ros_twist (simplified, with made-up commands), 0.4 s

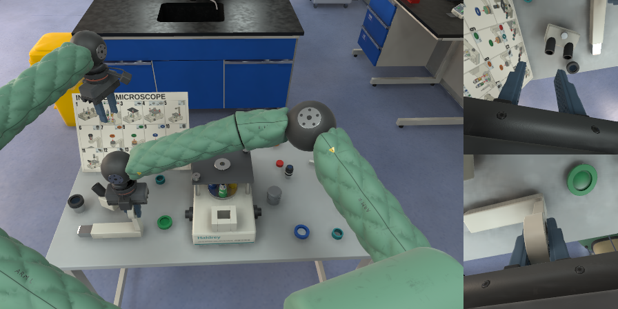R 571 461 110, 0 0 -100, -1 -100 0, 18. L 771 523 342, 0 0 -100, -91 42 0, 39. Camera -24 206 950, 71 -5 -71, -6 -100 2

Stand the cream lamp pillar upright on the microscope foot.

right_twist: {linear: {x: 0.027, y: -0.037, z: 0.132}, angular: {x: -0.03, y: -0.25, z: 0.24}}
right_gripper: {position: 0.008}
left_twist: {linear: {x: 0.001, y: 0.001, z: -0.001}, angular: {x: 0.00, y: 0.00, z: 0.00}}
left_gripper: {position: 0.039}
